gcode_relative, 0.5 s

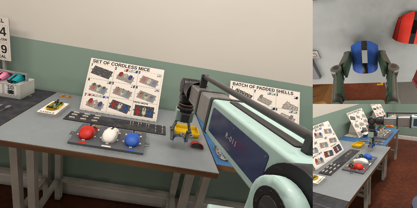R 147 -626 853, 0 0 -100, -100 -1 0, 52. Camera 290 207 1275, -2 -94 -33, -99 -3 16

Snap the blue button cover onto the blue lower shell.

G91 G1 X121.6 Y-3.9 Z10.9 A-0.1 B-0.1 C-0.3 S42.7
